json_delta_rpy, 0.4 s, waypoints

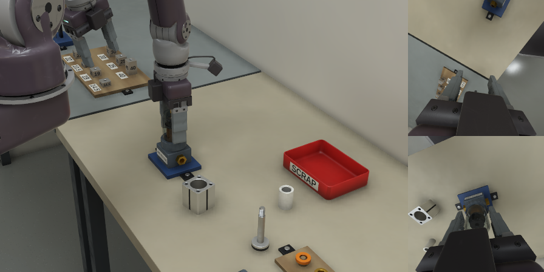R 461 -82 936, 0 0 -100, 47 88 0, 58. L 471 139 1043, 26 -3 -97, -96 10 -26, 60. Base. Camera -362 -850 1587, 66 55 -51, 64 -77 0

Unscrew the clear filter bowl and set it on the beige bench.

{"right": {"position": {"x": 0.5, "y": 0.0, "z": 0.1}, "rotation": {"roll": 0.0, "pitch": 0.0, "yaw": -52.0}}, "left": {"position": {"x": 0.3, "y": -0.2, "z": -0.1}}}
